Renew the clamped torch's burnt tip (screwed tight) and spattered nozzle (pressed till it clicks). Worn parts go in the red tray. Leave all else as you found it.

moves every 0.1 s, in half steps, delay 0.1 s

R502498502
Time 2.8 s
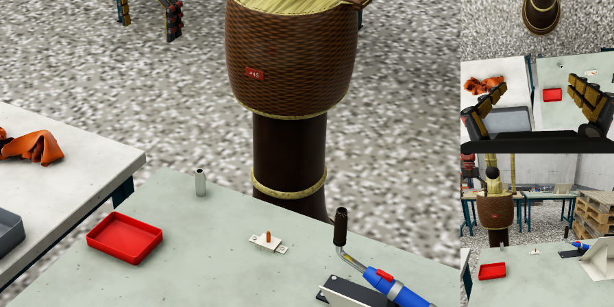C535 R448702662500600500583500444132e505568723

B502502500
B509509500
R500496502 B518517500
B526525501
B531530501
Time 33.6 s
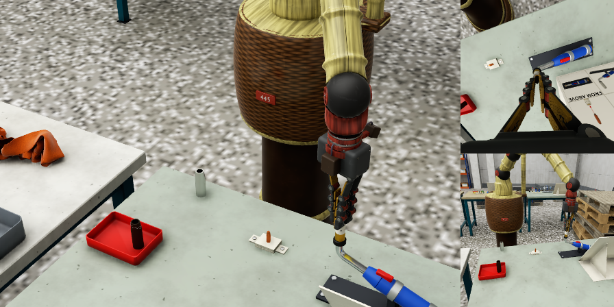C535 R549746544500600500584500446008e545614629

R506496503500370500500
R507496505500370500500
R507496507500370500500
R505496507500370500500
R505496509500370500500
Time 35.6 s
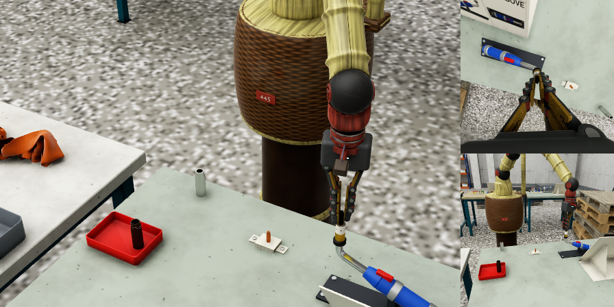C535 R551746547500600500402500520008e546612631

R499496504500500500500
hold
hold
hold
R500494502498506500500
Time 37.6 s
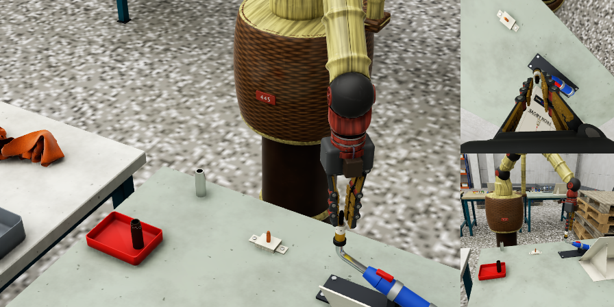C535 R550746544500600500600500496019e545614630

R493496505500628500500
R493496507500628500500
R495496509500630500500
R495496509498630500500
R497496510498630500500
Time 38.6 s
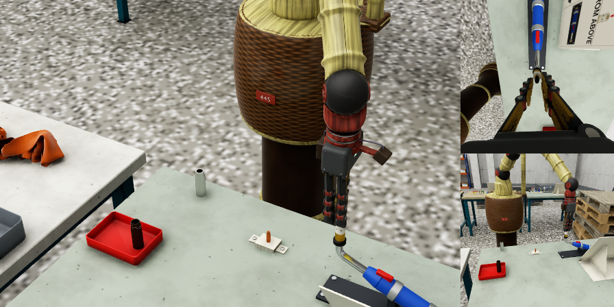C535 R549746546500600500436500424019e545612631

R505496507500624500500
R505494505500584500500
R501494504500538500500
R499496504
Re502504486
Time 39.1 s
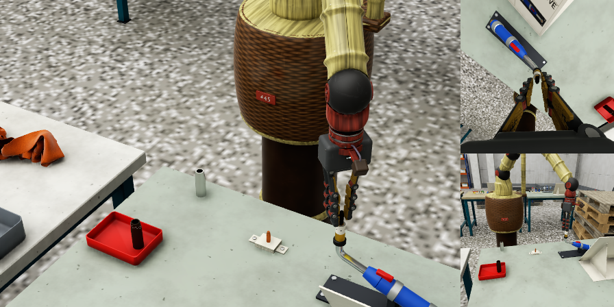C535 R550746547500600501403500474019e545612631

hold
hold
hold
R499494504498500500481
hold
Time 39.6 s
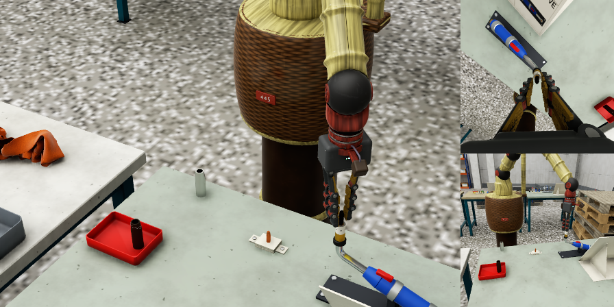C535 R550746547500600500403500474019e545611631

R499496504
hold
hold
hold
hold
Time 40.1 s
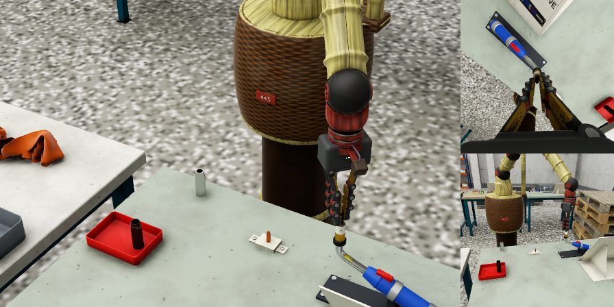C535 R550746547500600500403500474009e545611631

hold
hold
hold
hold
hold
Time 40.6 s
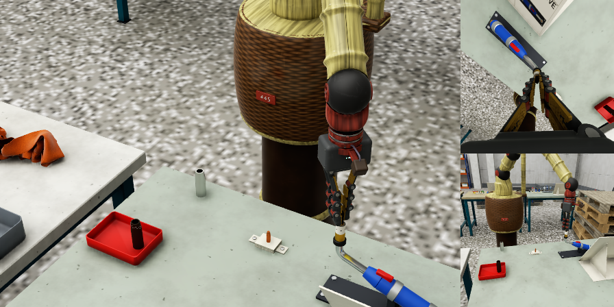C535 R550746547500600500403500474008e545611631

R498494502500478500500
R496494501500430500500
R494494499500390500500
R494494499500374500500
R496494497498372500500
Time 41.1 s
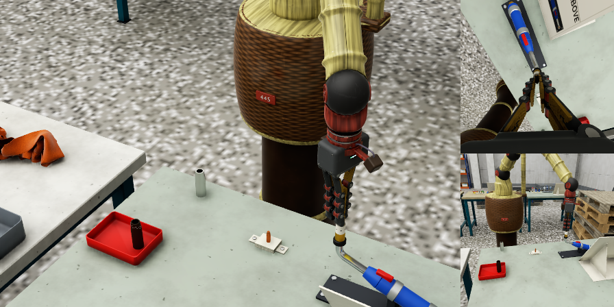C535 R549746546500600501446501416008e545612630

R496494497498370500500
R499494496498370500500
R501494496500370500500
R503494496500370500500
R504494499498370500500
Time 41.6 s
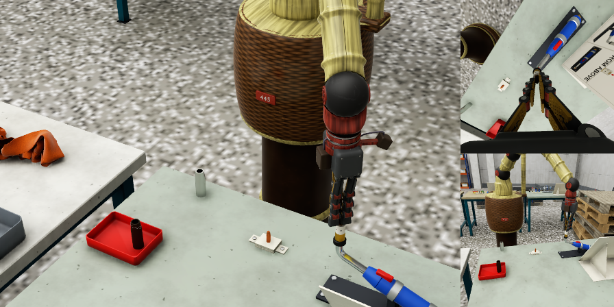C535 R549746544500600501552501415008e545613630

R504494499498370500500
R506494501500372500500
R506494503500372500500
R508494503500370500500
R507494505500370500500
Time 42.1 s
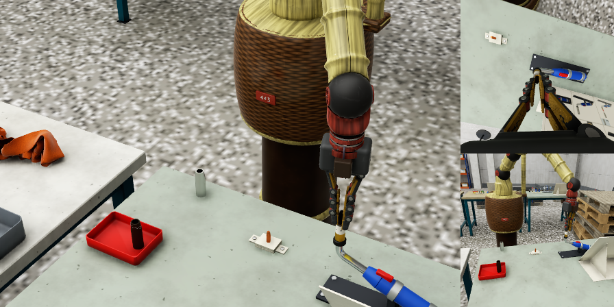C535 R550746544500600500600500498008e545613630

R507494507500370500500
R505494509500370500500
R505494509500370500500
R502494510500370500500
R502494510500370500500
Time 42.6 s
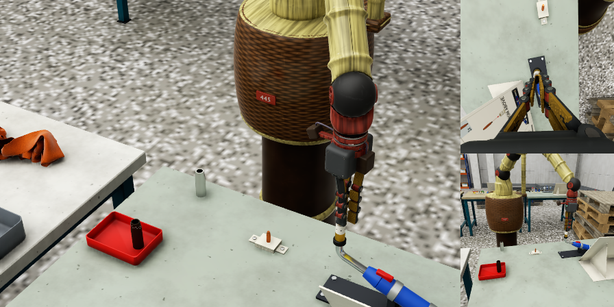C535 R552746545500600500535500594008e546613630

R500494512500370500500
R498494512500372500500
R496494512500372500500
R495494509500370502500
R495494509500370502500
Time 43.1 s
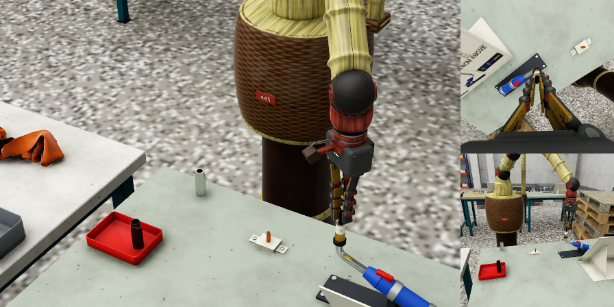C535 R552746546500600500440500580008e546612631

R493494507500370500500
R493494507500394500500
R495494505498440500500
hold
R499494504500498500500
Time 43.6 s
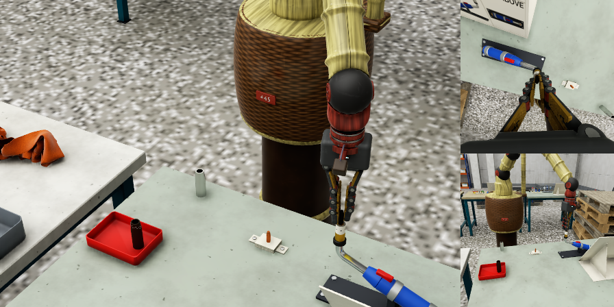C535 R551746547500600500402500521008e545612631

hold
hold
R499494504498500500511
Re503506482
hold
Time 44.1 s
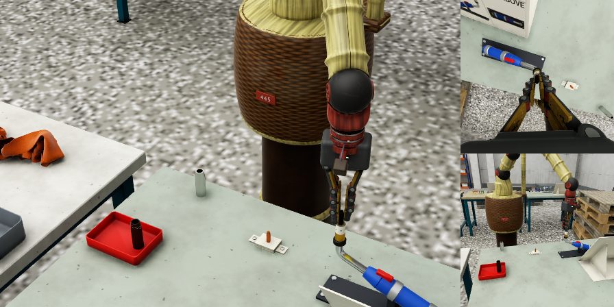C535 R551746547500600500402500521008e545611631

R499494504500500500500
hold
hold
R500498502500506500500
R502498500500544500500
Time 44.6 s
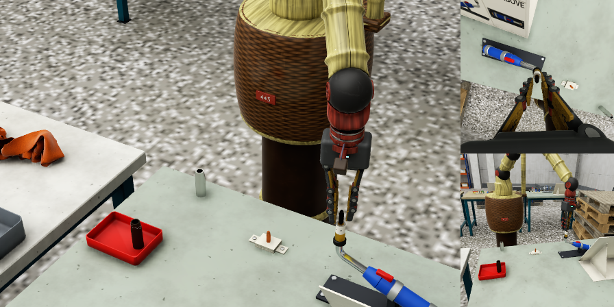C535 R551746547500600500403500524019e546611631

R504496501500592500500
R506496501500622500500
R504494499500628500500
R502496498500630500500
R503496496500630500500
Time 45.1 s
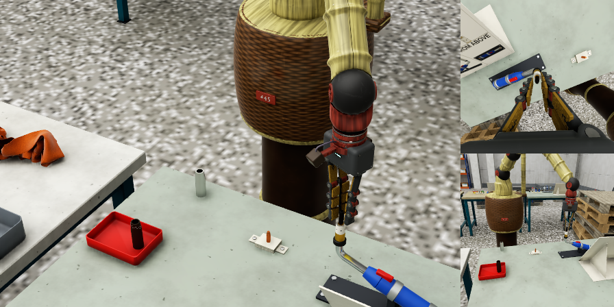C535 R552746546500600500461500592019e546612630

R500496498500630500500
R499496496500630500500
R496496497500630500500
R496496497500628500500
R494496499498628500500
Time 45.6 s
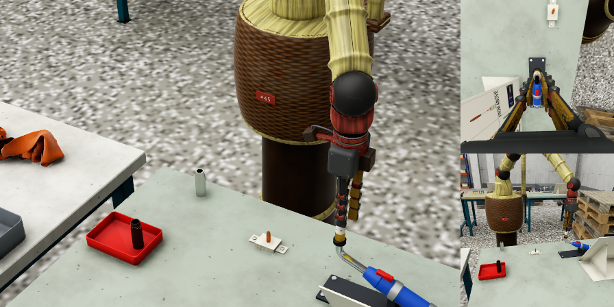C535 R551746544500600500566500575019e546613630

R494496499498630500500
R491496503500630500500
R491496503500630498500
R491496505500630498500
R493496505500630500500
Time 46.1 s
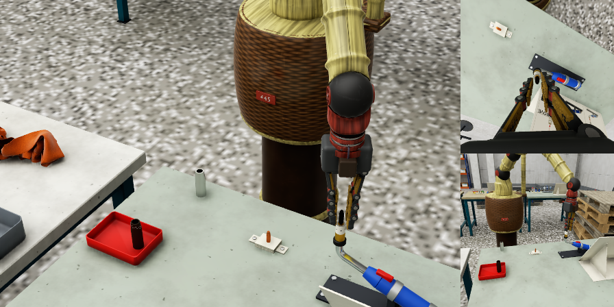C535 R550746544500600500596500474019e545613630

R493496507500628500500
R495496509500628500500
R497496510500630500500
R498494510500630500500
R498496510500630500500
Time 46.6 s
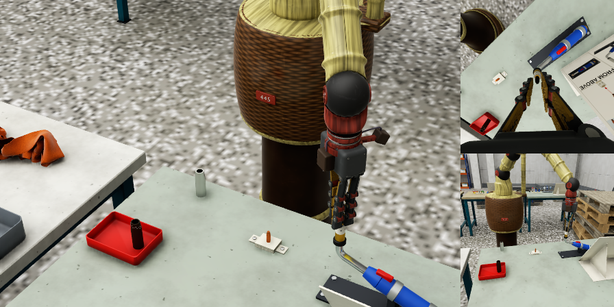C535 R549746545500600501519501402019e545613630

R500496510498630500500
R500496510500630500500
R502494510500628500500
R505496509500628500500
R507498509500624500500
